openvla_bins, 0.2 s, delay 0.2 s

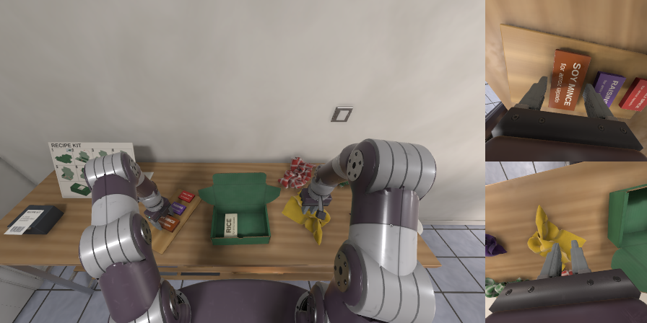R 263 195 710, 1 68 74, -100 0 0, 22. L -362 272 821, 1 73 69, 40 -63 66, 70. Base. Camera 1653, 0 -72 -69

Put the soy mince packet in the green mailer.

128 128 128 128 128 128 59 129 128 128 128 127 129 134 128 128 128
